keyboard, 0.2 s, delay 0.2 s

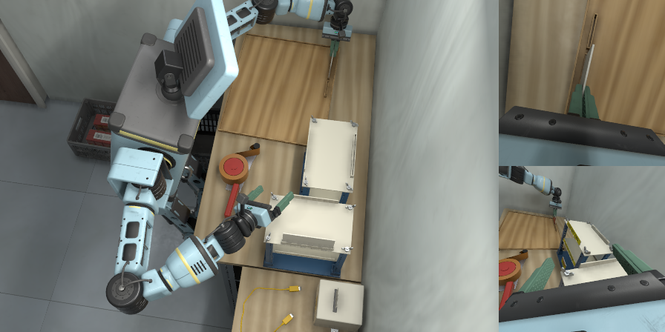R 43 1438 657, 61 25 75, 74 -53 -42, 110. L 303 1700 1397, -7 94 -32, -98 0 21, 2. Base. Camera 1778, -2 89 46, 100 2 0

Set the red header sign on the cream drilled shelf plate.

L> a6 r36 s15 x2
